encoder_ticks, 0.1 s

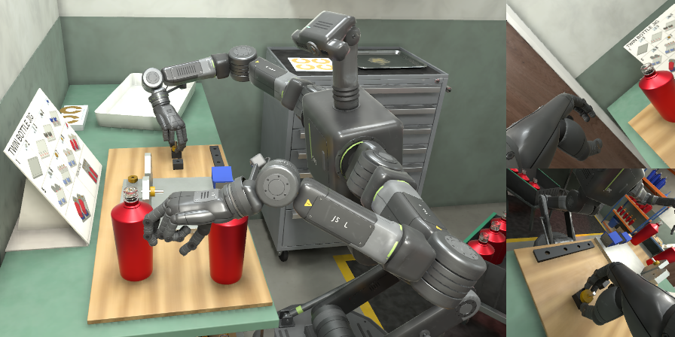R joints 119 62 -119 74 136 -94 -112, 459 -395 50, 0 0 -100, -49 87 0, 24, tips 15 27 124, 24 66 126, 6 66 126, -10 40 66, -21 39 59. L joints 118 89 -84 114 82 -52 20, 513 396 238, 42 -8 -91, -89 15 -42, 40, tips 15 -19 124, 24 -75 126, 7 -74 125, -10 -40 66, -21 -39 59. Torso joints 176. Base. Camera 536 1123 762, -19 -87 -46, -98 19 5
3399,2754,691,2889,3597,973,770,24,15,27,124,24,66,126,6,66,126,-10,40,66,-21,39,59,3390,3064,1095,3346,2979,1451,2276,40,15,-19,124,24,-75,126,7,-74,125,-10,-40,66,-21,-39,59,176,0,0,2048

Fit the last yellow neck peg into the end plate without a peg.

3399,2753,691,2889,3597,973,770,5,15,31,124,24,64,126,6,59,126,-10,40,66,-21,39,60,3390,3064,1095,3345,2979,1451,2276,40,15,-19,124,24,-75,125,7,-74,125,-10,-40,65,-21,-39,60,176,0,0,2048
